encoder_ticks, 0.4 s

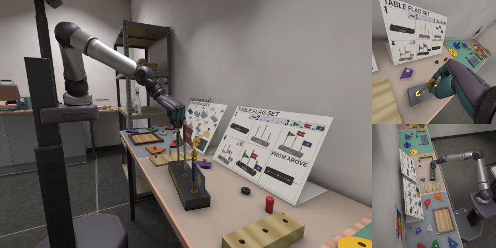R joints 96 55 45 79 -51 22 29, 352 -589 206, 17 4 -98, 47 -88 5, 4, tips 15 32 124, 16 57 126, 6 46 62, -10 44 55, -23 42 50. Torso joints 801. Base. Camera -46 -1203 353, 57 80 -19, 81 -58 0
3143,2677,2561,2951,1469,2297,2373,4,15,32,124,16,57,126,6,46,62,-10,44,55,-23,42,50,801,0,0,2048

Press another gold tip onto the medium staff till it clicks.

3145,2676,2563,2952,1470,2298,2373,28,15,14,124,15,79,124,6,44,68,-10,42,60,-22,41,53,801,0,0,2048
